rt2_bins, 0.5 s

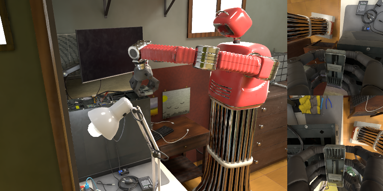R 573 -35 402, 9 2 -100, -98 -16 -9, 40, tips 19 -28 130, 18 28 131, -18 28 130, -18 -28 130. L 559 34 404, -21 -12 -97, 96 15 -23, 40, tips 18 29 130, 18 -28 130, -18 -29 131, -18 29 130. Camera 841 1113 758, -22 -92 -31, -97 24 -3

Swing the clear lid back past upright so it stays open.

0 125 128 129 127 135 128 168 129 116 133 128 140 131 128 141 131 128 109 137 125 128 129 131 111 128 205 128 128 128 128 127 129 128 126 130 128 127 128
